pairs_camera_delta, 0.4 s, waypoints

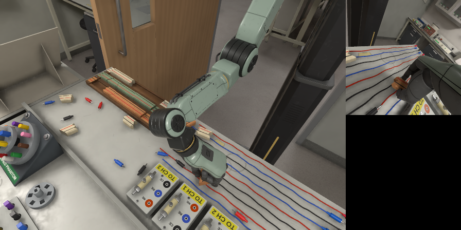R 103 189 652, -3 70 72, 97 19 -14, 15, tips 19 33 148, 20 82 149, 8 52 86, -13 49 76. Base. Camera 637, 3 -70 -72

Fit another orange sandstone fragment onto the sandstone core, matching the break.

position x=-57 y=-67 z=+19 rotation rx=-0.4 ry=+11.3 rz=+11.3 grip=-15 thumb thumb_x=+1 thumb_y=+16 thumb_z=-4 index index_x=+2 index_y=-14 index_z=-3 middle middle_x=+0 middle_y=+0 middle_z=-6 ring ring_x=+0 ring_y=+1 ring_z=-5 | base forward=+0 left=+0 turn_left=+0.0
